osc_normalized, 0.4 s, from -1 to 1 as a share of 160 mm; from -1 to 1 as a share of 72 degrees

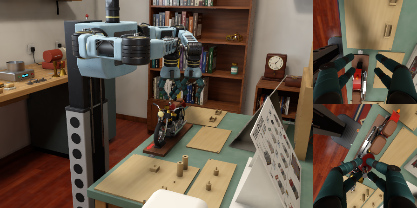R 329 -13 1008, -3 6 -100, 86 52 0, 6, tips 19 -12 130, 19 10 129, -19 14 130, -19 -14 130. L 359 226 966, 0 0 -100, 100 5 0, 47, tips 19 31 131, 19 -31 131, -19 -30 131, -19 31 131. Base. Camera 803 -1242 1370, -38 88 -29, 91 40 2

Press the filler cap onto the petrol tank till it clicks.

[0.001, -0.001, -0.006, 0.000, 0.000, 0.000, 0.89, 0.000, 0.000, 0.000, 0.000, 0.000, 0.000, 0.000, 0.000, 0.000, 0.000, 0.000, 0.000, 0.000, -0.002, 0.000, 0.000, 0.000, 0.000, 0.17, 0.000, 0.000, 0.000, 0.000, 0.000, 0.000, 0.000, 0.000, 0.000, 0.000, 0.000, 0.000, 0.000, 0.000, 0.000]
